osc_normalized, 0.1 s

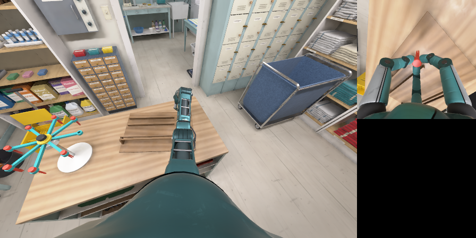R 718 28 918, 15 3 -99, -94 -29 -15, 15, tips 0 -15 151, 14 8 151, -14 8 152. Base. Head 3 52. Camera 105 4 1561, 62 4 -79, 6 -100 0

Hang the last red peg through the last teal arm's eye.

[-0.055, 0.146, 0.081, -0.001, 0.004, 0.067, 0.79, 0.000, 0.000, 0.000, 0.000, 0.000, 0.000, 0.000, 0.000, 0.000, 0.000, 0.000, 0.000, 0.000, 0.000]
